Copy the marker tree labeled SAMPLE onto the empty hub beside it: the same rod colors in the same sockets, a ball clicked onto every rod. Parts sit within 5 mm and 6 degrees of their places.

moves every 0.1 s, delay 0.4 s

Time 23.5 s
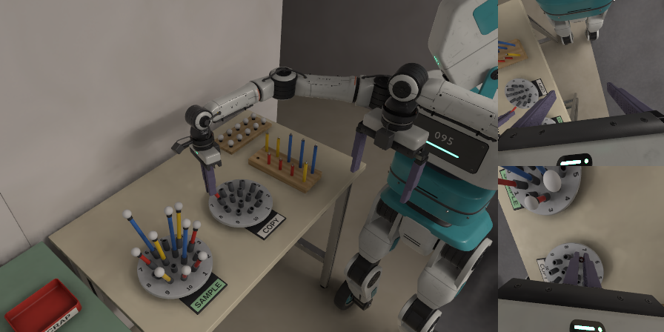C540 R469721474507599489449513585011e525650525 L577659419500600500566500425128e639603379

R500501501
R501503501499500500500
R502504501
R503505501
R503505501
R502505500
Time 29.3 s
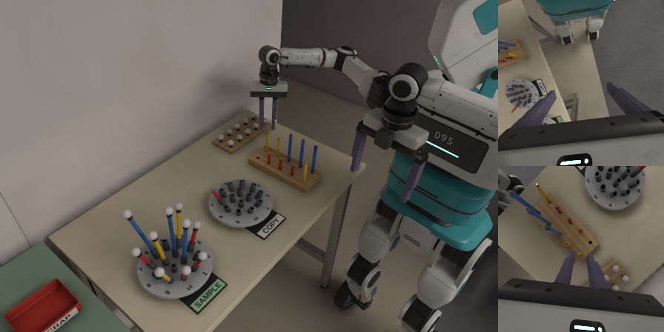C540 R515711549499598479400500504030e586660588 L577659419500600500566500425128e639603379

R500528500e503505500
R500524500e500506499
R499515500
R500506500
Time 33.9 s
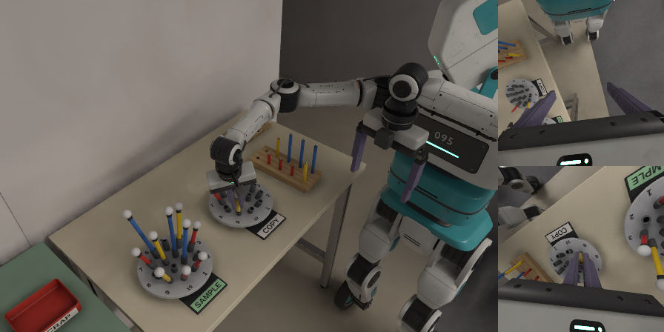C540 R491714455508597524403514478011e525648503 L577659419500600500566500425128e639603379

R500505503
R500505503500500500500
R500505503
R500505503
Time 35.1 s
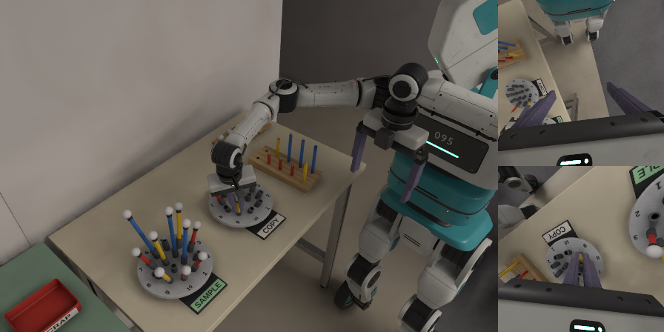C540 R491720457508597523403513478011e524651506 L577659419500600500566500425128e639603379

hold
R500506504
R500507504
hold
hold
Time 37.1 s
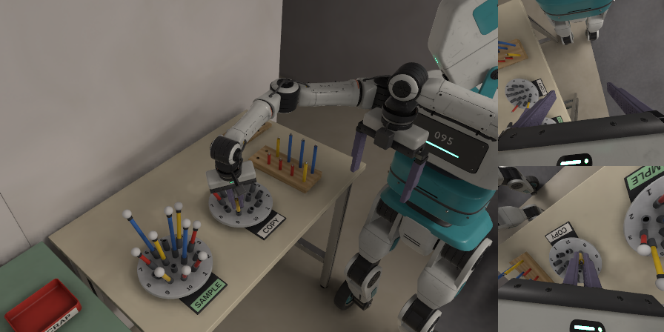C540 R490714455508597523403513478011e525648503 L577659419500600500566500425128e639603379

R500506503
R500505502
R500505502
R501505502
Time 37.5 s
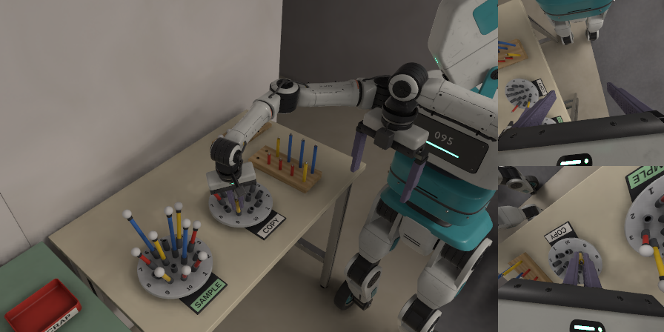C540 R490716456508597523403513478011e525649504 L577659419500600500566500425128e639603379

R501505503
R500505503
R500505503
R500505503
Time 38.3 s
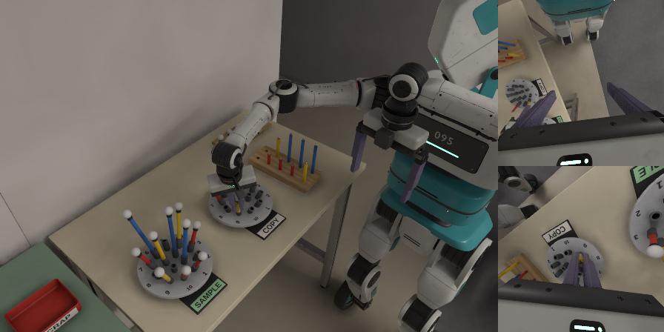C540 R491720458508597523403513478011e524651506 L577659419500600500566500425128e639603379

hold
hold
hold
hold
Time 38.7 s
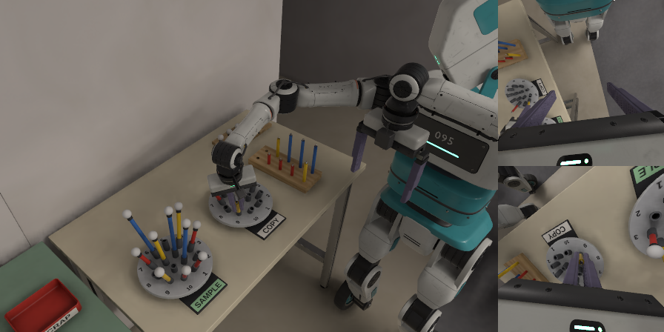C540 R491720458508597523403513478011e524651506 L577659419500600500566500425128e639603379

R500501501
R500504502
R500506503
R500507504
R500508504
hold
R499501500500500500500
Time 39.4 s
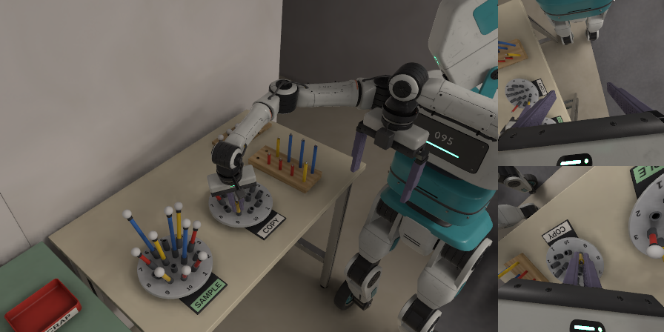C540 R491720458508597523403513478011e524651506 L577659419500600500566500425128e639603379

hold
hold
R500501501
hold
hold
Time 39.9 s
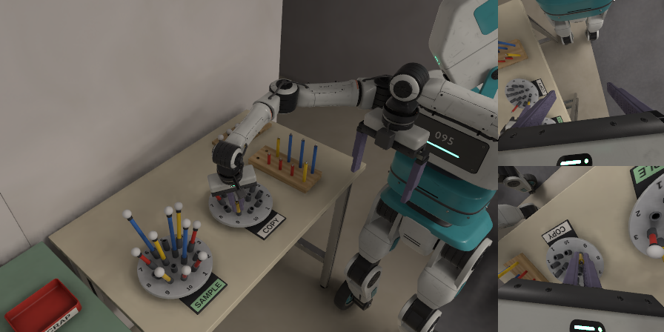C540 R491720458508597523403513478011e524651506 L577659419500600500566500425128e639603379

R500495498501500500500
R500489495
R500485493
R500486493
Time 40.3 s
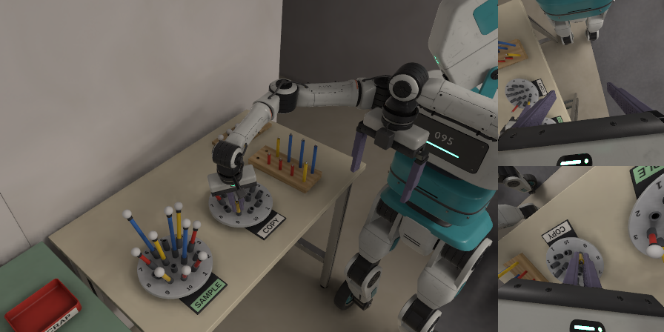C540 R491720458507597523403513478011e524651507 L577659419500600500566500425128e639603379

R500491496
hold
hold
hold
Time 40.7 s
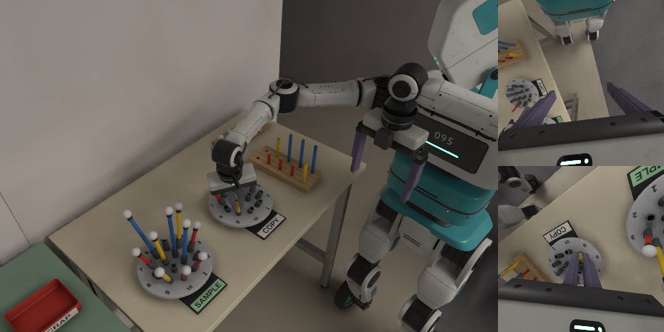C540 R491716456508597524403513478011e525649503 L577659419500600500566500425128e639603379

R499501500
R499503501
R500505501
R500505502
R500505503
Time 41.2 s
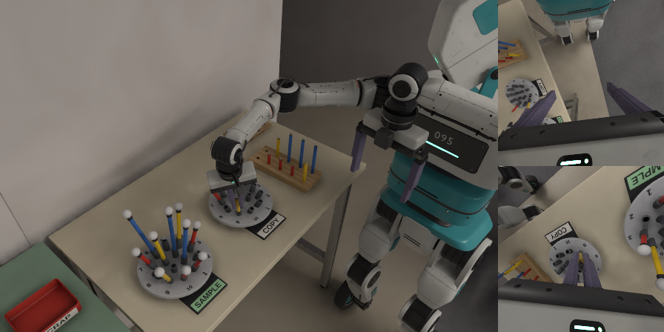C540 R491714455507597523403513478011e525648503 L577659419500600500566500425128e639603379

R500506503
R500507503
R500505502
R500505502
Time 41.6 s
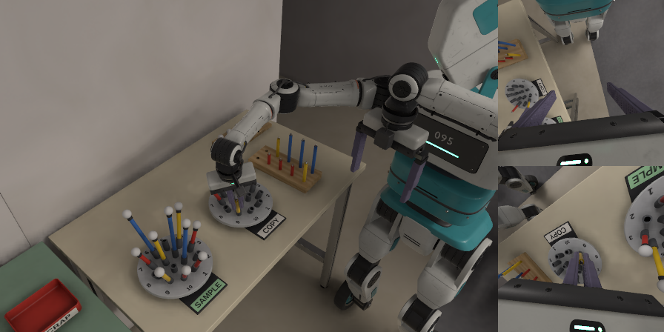C540 R490716455507597523403513478011e525649504 L577659419500600500566500425128e639603379

R500505503
R500506503
R500505503
R500505502
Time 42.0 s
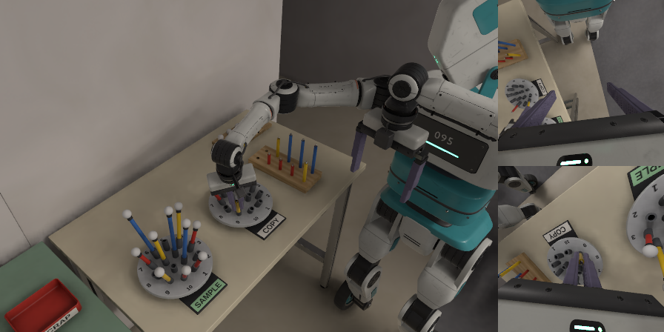C540 R490718457508597523403513478011e524650505 L577659419500600500566500425128e639603379

R500505503
R500506503
hold
R499501500
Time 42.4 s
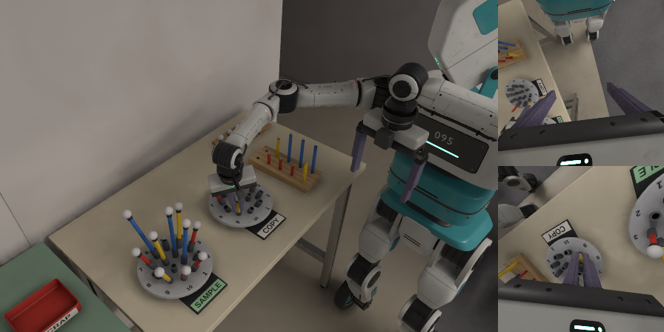C540 R491720458507597523403513478011e524651506 L577659419500600500566500425128e639603379

hold
hold
hold
hold
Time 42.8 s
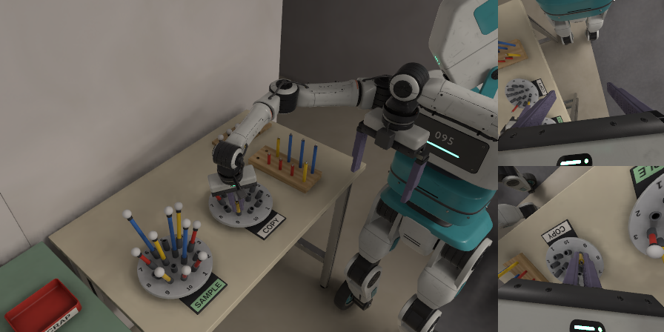C540 R491720458507597523403512478011e524651506 L577659419500600500566500425128e639603379

hold
R500502501
R500504502
R500506503
R500508503
hold
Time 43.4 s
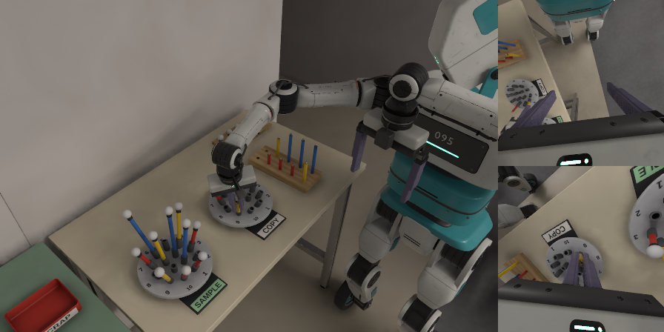C540 R490720458508597523403513478011e524651506 L577659419500600500566500425128e639603379

R500508503
hold
hold
R499501500
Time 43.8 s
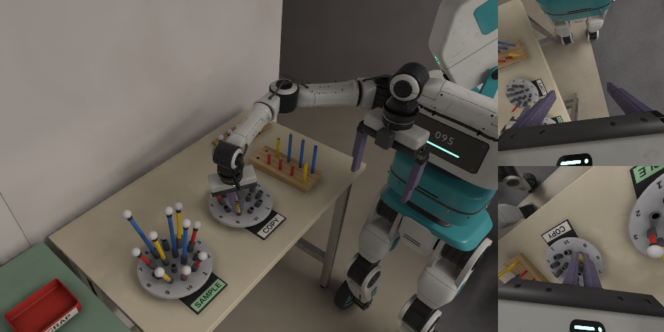C540 R491720458507597523403512478011e524651506 L577659419500600500566500425128e639603379

hold
hold
hold
R500500500500500500500
hold
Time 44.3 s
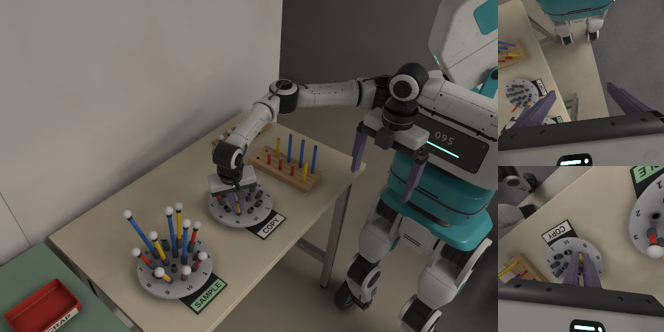C540 R490720458508597523403513478011e524651506 L577659419500600500566500425128e639603379

hold
hold
R500500500500500500519
hold
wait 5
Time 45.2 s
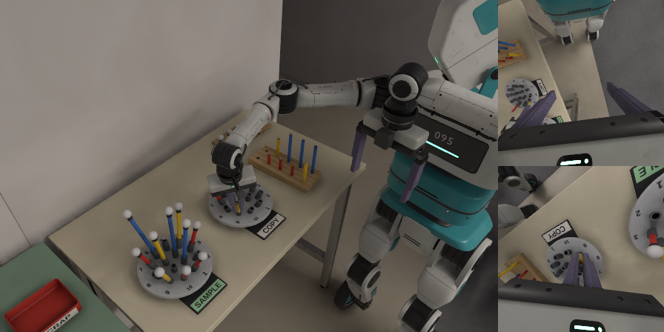C540 R490720458508597523403513478011e524651506 L577659419500600500566500425128e639603379

R500495497
R500489494
R499481490
R499474488
R503470489499499500500
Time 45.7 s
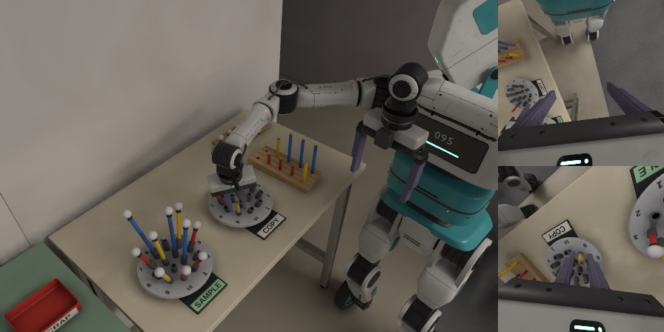C540 R490720458508597523403513478030e524651506 L577659419500600500566500425128e639603379

R508469493498498499500
R518478508494495497500
R529490525490493495500
R535496536488492494500
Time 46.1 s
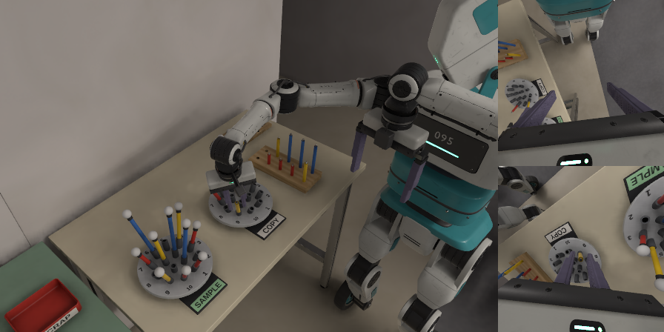C540 R490713454508597523403513478030e525648502 L577659419500600500566500425128e639603379

R538497537488491494500
R538497536488491494500
R538497536488491493500
R538498536488490493500
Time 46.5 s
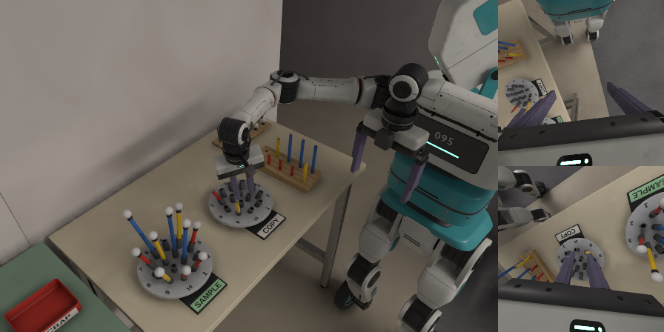C540 R498703457510598515406514470030e524645514 L577659419500600500566500425128e639603379

R539497536488490493500
R539496536488491493500
R538496537488491493500
R538497537488491493500
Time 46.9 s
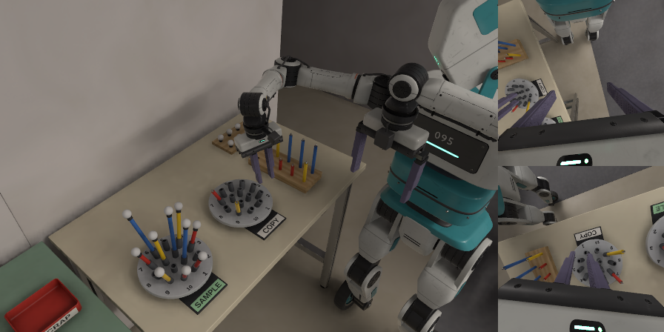C540 R514701473516599499412514455030e530648542 L577659419500600500566500425128e639603379

R539496536488491494500e547506541
R539496537488490494500e550509535 Le500502500
R539495537488490493500e552510530
R538495536488491493500e553509525
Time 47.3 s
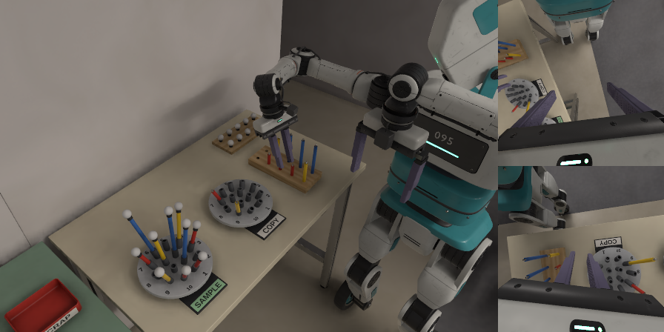C540 R530700489525595484420511440030e545651566 L577659419500600500566500425128e639603379

R536497534489491494500e549510518
R527503526492493495500
R517510516495495497500
R508510508e512495503
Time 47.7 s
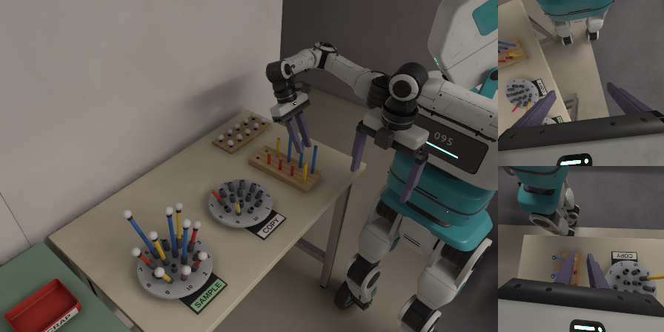C540 R546698505536589471430505428030e567654582 L577659419500600500566500425128e639604379

Re503495501
hold
R500500500
R500501500
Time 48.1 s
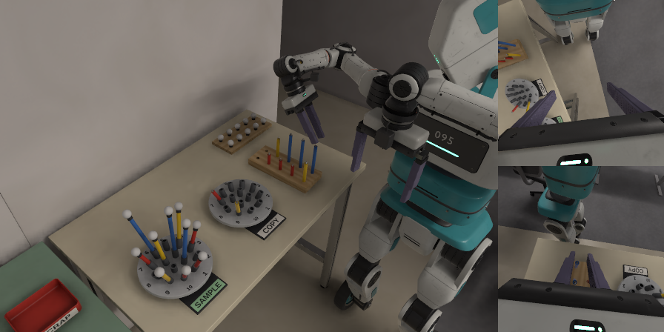C540 R558699516544582464438499422030e585657588 L577659419500600500566500425128e639603379

R500509500
R500520500
R500528500
R500532500
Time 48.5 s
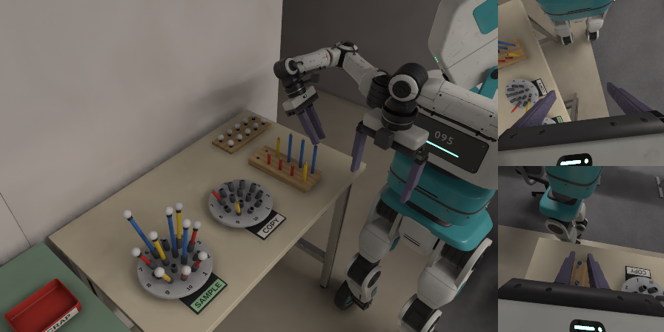C540 R559700517545582465439500421030e585656588 L577659419500600500566500425128e639603379

R500530501
R500525501
R500515500
hold
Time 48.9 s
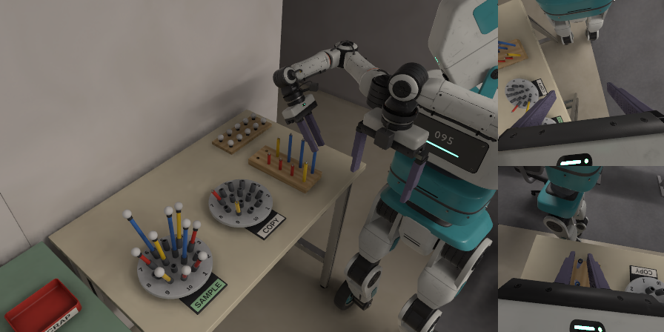C540 R559710516545582465439500421030e586656588 L577659419500600500566500425128e639603379

hold
R500500500500500500470
Re500503500
hold
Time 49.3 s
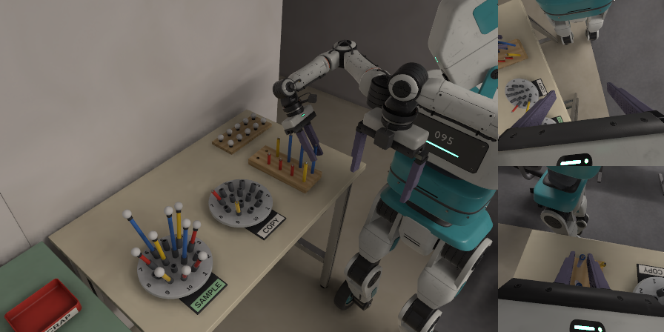C540 R559719517545582465439500421030e586655588 L577659419500600500566500425128e639603379

hold
hold
hold
hold
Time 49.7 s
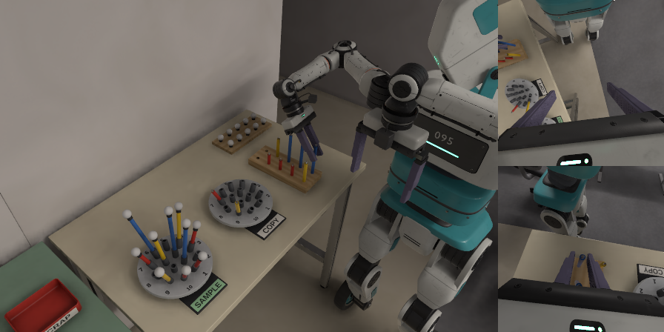C540 R559719517545582465439500421030e586656588 L577659419500600500566500425128e639604379

hold
R500489500
R499477500
R499467500
R497461499500501499500e497501500
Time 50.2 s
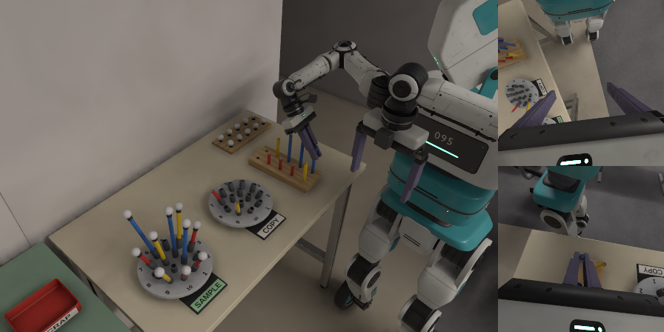C540 R559719517545582465439500421011e586656588 L577659419500600500566500425128e639604379

R490458497501505498500e488503497
R480459494501510497500
R471470491501513495500
R466484489502516494500
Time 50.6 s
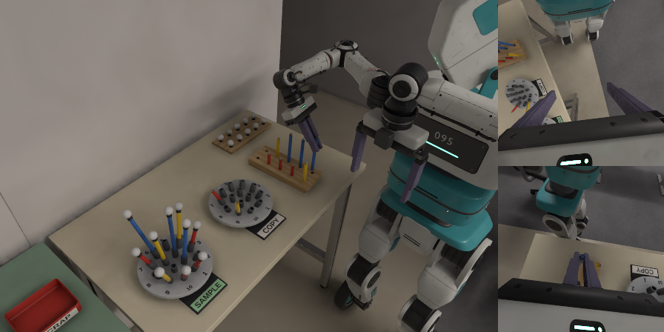C540 R558708517545582465438500421011e586655588 L577659419500600500566500425128e639604379

R463492488502517495500
R462495488502518496500
R462496489502518496500
R463496489502518496500
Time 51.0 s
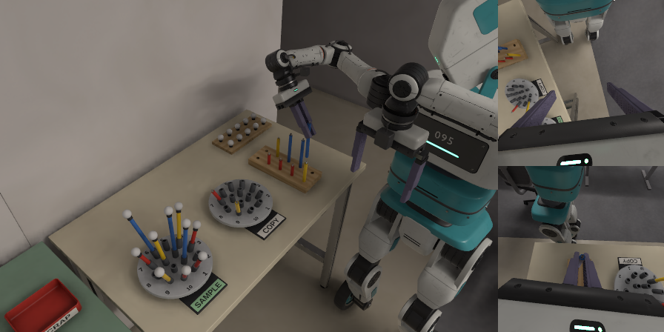C540 R549693514543580459427505432011e579655586 L577659419500600500566500425128e639603379

R463496489502518495500
R463497489502517495500
R462499489502517496500
R462500490503518496500
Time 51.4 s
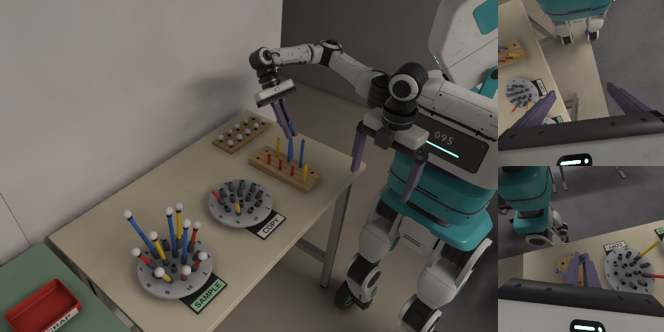C540 R532690509537579451412513454011e569652583 L577659419500600500566500425128e639603379

R462502490503518496500
R463505489502518496500
R462507489502518496500
R462508490502517496500
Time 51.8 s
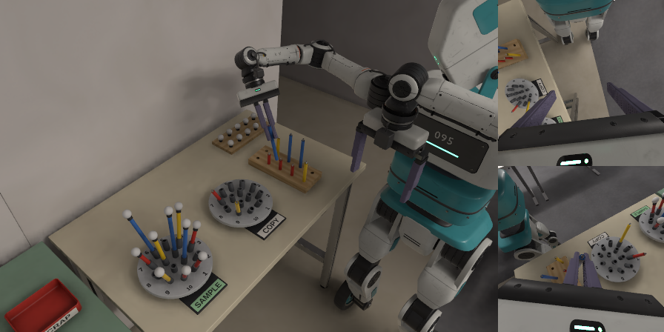C540 R516689504530578445405522479010e561651578 L577659419500600500566500425128e639603379

R463509490502517496500
R463510491503518496500
R462511491503518496500
R462511491502518496500
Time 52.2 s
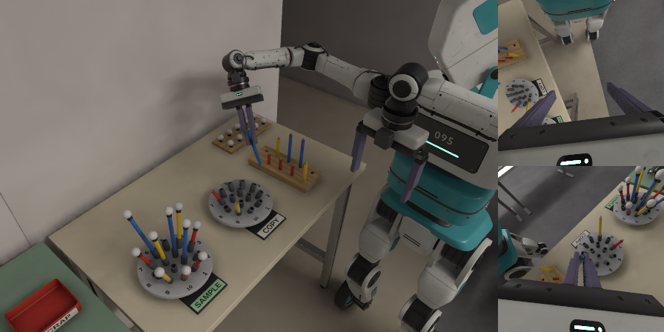C540 R499692499521578441405529505010e553651573 L577659419500600500566500425128e639603379

R462512490502518496500
R462512491502517496500
R463511491502517496500
R467511492503516496500e485499479 Le501500500
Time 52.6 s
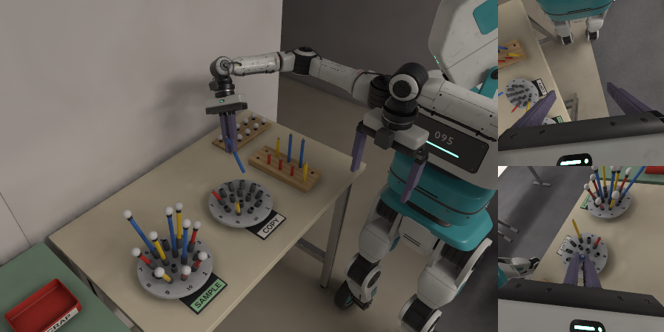C540 R483696495511579440412536531010e545651566 L577659419500600500566500425128e639603379

R478514493502512497500
R490515495501507499500
R498511498
R500503500
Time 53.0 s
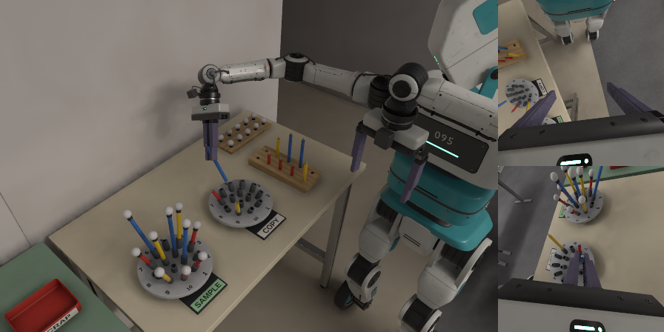C540 R467701491501580440426541553010e538653556 L577659419500600500566500425128e639603379

R500500500500500500500
hold
hold
R501501500
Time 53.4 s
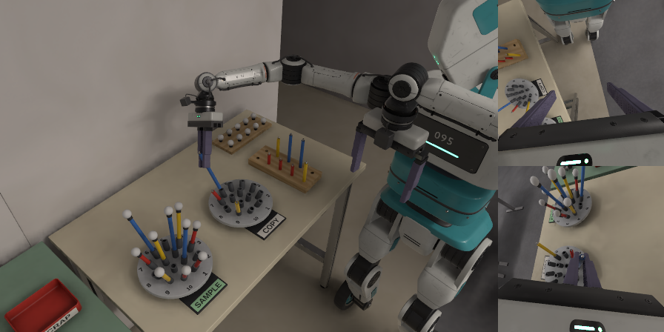C540 R463706489498581442431541560010e535653553 L577659419500600500566500425128e639603379

R502502499
R503504499
R503505499
R502505499
R502505499
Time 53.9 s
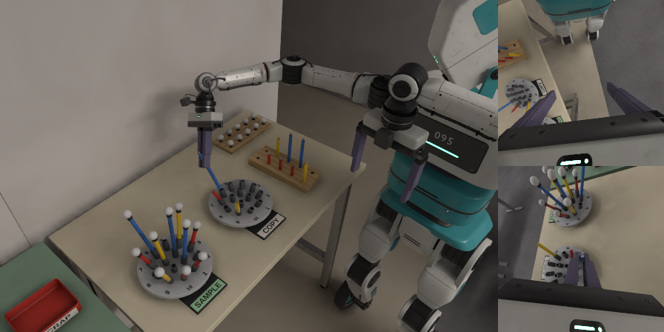C540 R463706489498581442431541560010e535653553 L577659419500600500566500425128e639603379

R503506499
R503505499
R502505499
R502505499
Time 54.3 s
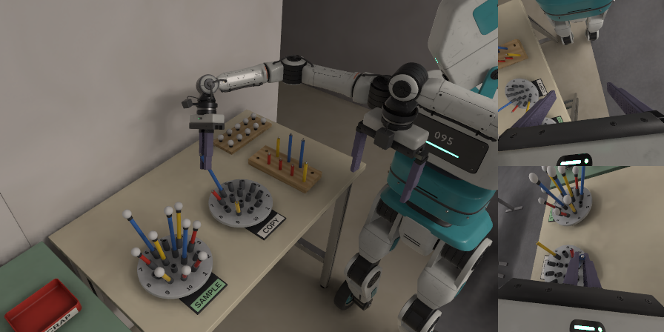C540 R464708488497581442431541560010e536653554 L577659419500600500566500425128e639603379

R503505499
R503505499
R503505499
R502504499
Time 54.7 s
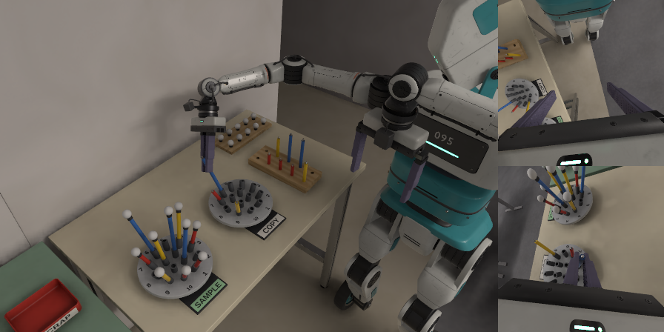C540 R465711488497581442431541560011e537654555 L577659419500600500566500425128e639603379

hold
R502504499500500499500
hold
hold
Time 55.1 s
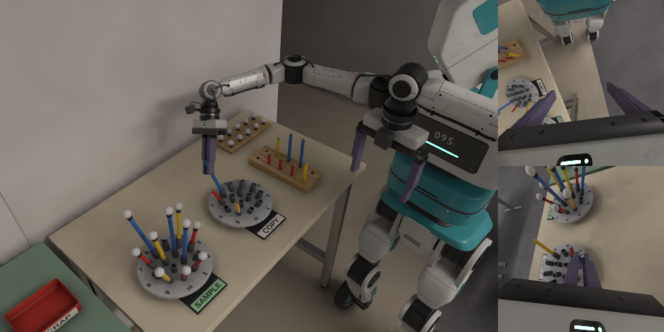C540 R466712488497581442431541560011e537654555 L577659419500600500566500425128e639603379

R500500500500500500500
hold
hold
hold
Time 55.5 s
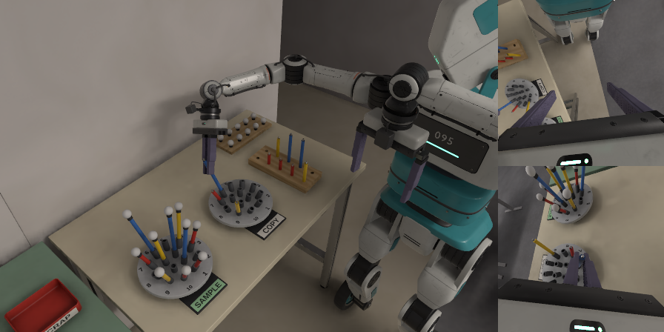C540 R466712488496581441432541560011e537654556 L577659419500600500566500425128e639603379

R500500500
hold
hold
hold
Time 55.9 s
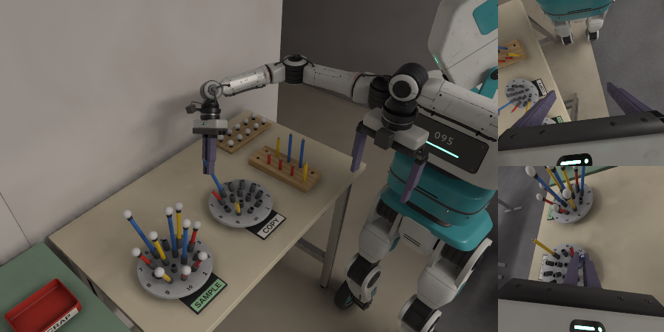C540 R466712488496581441431541560011e538654556 L577659419500600500566500425128e639603379

R500500500500500500520
hold
hold
hold
R499499500
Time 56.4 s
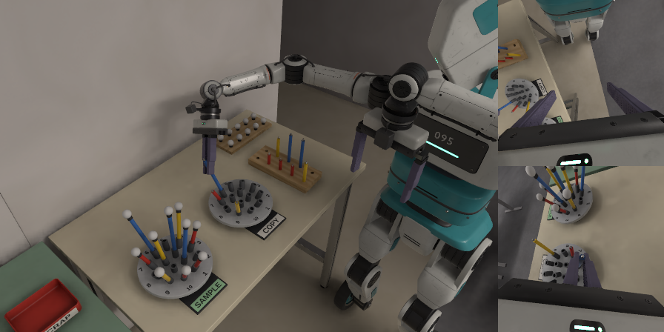C540 R466712488496581441431541560011e538654556 L577659419500600500566500425128e639603379

R497492501500500499500
R493484502
R490478503
R488474504
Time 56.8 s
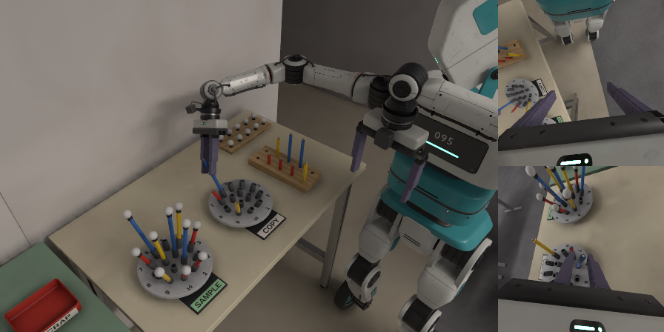C540 R466712488496581441432541560031e538654556 L577659419500600500566500425128e639603379

R488472505
R491471507502500500500
R506474514505503499500
R522477521509506498500
